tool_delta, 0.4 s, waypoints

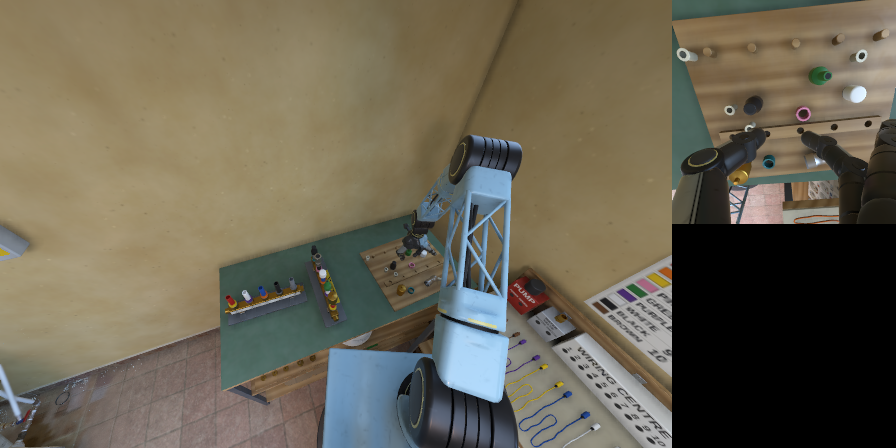R 383 970 678, 3 100 1, 97 -3 25, 47, tips 0 -36 176, 30 123 159, 0 34 178, -30 124 157. Base. Head 3 47. Camera 1104, 0 73 68, 100 0 0

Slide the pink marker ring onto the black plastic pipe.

R500545567499500512501t500500500i500502498m500500500r500500500 B500500500
